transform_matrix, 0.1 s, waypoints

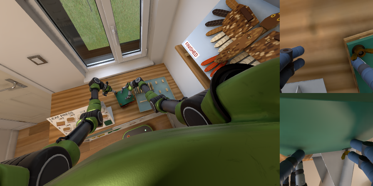R 524 1 869, -34 69 -64, -92 -37 9, 74, tips 0 -46 145, 12 48 146, -12 44 147. L 581 136 876, 1 3 -100, -30 -95 -3, 79, tips 0 51 145, 12 -45 146, -12 -45 147. Base. Head -20 64. Camera 88 -20 1771, 41 -14 -90, -34 -94 0
right matrix: 0.177 -0.924 -0.339 0.524 -0.618 -0.372 0.692 0.001 -0.766 0.087 -0.637 0.869; gripper: 0.074; thumb: 0.000 -0.046 0.145; index: 0.012 0.048 0.146; middle: -0.012 0.044 0.147
left matrix: 0.955 -0.298 0.006 0.581 -0.298 -0.954 0.027 0.136 -0.002 -0.028 -1.000 0.876; gripper: 0.079; thumb: 0.000 0.051 0.145; index: 0.012 -0.045 0.146; middle: -0.012 -0.045 0.147
base: 0.000 0.000 0.000
head: -0.343 1.126

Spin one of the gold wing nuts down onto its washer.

right matrix: 0.178 -0.921 -0.345 0.519 -0.629 -0.377 0.680 0.000 -0.757 0.096 -0.647 0.856; gripper: 0.072; thumb: 0.000 -0.045 0.146; index: 0.012 0.044 0.147; middle: -0.012 0.043 0.147
left matrix: 0.951 -0.308 0.017 0.608 -0.309 -0.950 0.048 0.134 0.001 -0.051 -0.999 0.876; gripper: 0.073; thumb: 0.000 0.046 0.145
head: -0.342 1.125
